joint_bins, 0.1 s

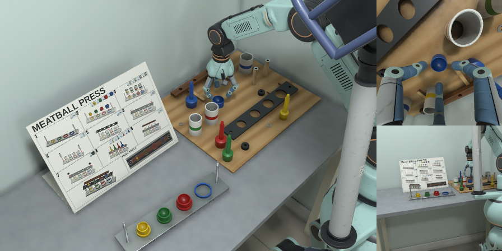R joints -13 37 82 -2 51 -21, 545 130 75, 0 1 -100, 82 57 0, 56, tips 0 -36 146, 31 18 146, -31 18 146. Torso joints 239. Base. Camera -393 835 1128, 59 -36 -73, -53 -85 0

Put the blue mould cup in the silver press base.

128 130 129 128 124 128 100 128 128 128 128 128 128 128 128 128 128 128 128 128
